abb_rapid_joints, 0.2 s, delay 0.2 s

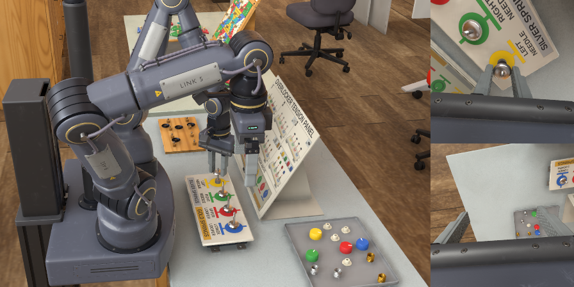R joints -50 -16 -38 90 -31 106 6, 300 -351 1269, 0 0 -100, 0 100 0, 110. L joints -12 26 -3 132 -38 31 95, 320 164 935, 0 0 -100, -77 63 0, 29. Torso joints 578. Base. Camera 118 -1280 1839, 12 87 -49, 99 -12 1
T_ROB_R: MoveAbsJ [-50.1,-16.1,-38.2,89.9,-30.6,105.6,5.7], vmax, fine, tool0;
T_ROB_R: g_MoveTo 110.0;
T_ROB_L: MoveAbsJ [-11.8,25.6,-2.5,132.4,-37.9,31.1,94.5], vmax, fine, tool0;
T_ROB_L: g_MoveTo 29.4;
Set_torso [577.7];
Set_base [0.0,0.0,0.0];

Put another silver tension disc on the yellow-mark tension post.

T_ROB_R: MoveAbsJ [-50.1,-16.1,-38.1,89.9,-30.6,105.7,5.7], vmax, fine, tool0;
T_ROB_L: MoveAbsJ [-11.5,30.4,-4.1,132.7,-43.0,26.4,99.1], vmax, fine, tool0;
T_ROB_L: g_MoveTo 39.1;
